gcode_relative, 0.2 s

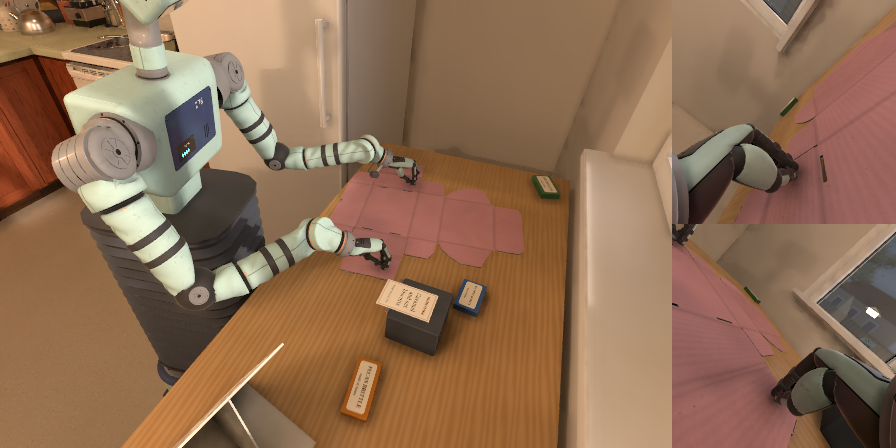R 555 -11 794, 39 11 -91, 88 26 41, 0, tips 10 39 102, 15 42 105, 2 41 105. L 597 390 796, 39 11 -91, -87 -26 -41, 0, tips 12 -36 103, 19 -42 105, 4 -41 105. Base. Camera 621 -710 1497, -20 75 -63, 97 24 -2

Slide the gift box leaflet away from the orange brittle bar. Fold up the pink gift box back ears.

T1 G91 G1 X-12.0 Y-25.1 Z0.1
T2 G91 G1 X-10.3 Y-24.5 Z0.2 A0.0 B0.0 C-0.2 S0.0
T2 M100 (thumb) 0.4 -2.5 -0.9
T2 M100 (index) -0.3 1.3 -0.6
